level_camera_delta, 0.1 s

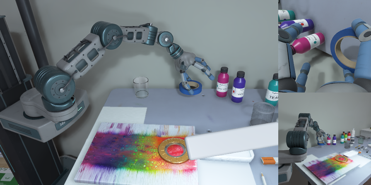R 250 522 971, 63 77 -7, -46 45 76, 140, tips 0 -74 161, 85 0 159, 0 85 159, -68 0 162. Camera 634, -4 51 86, 100 8 0

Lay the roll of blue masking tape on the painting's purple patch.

R473496469501499501485t500499500i484500504m500484504r499500501
